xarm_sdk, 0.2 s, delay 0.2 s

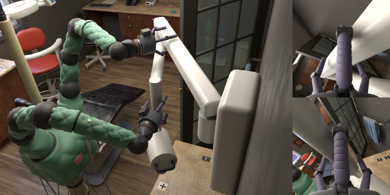R 628 99 1495, -3 100 0, 100 3 0, 102. L 619 279 1724, 68 73 0, 64 -59 -50, 102. Camera 981 -699 2199, -37 71 -60, 91 41 -8
right.set_servo_cartesian([627.9, 98.8, 1494.7, -128.9, -89.9, 40.6])
right.set_gripper_position(848)
left.set_servo_cartesian([618.8, 279.0, 1724.3, -89.8, -60.0, -42.9])
left.set_gripper_position(847)

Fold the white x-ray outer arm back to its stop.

right.set_servo_cartesian([631.6, 66.2, 1494.9, -141.1, -89.9, 52.8])
left.set_servo_cartesian([595.4, 255.1, 1726.9, -89.9, -60.0, -42.9])
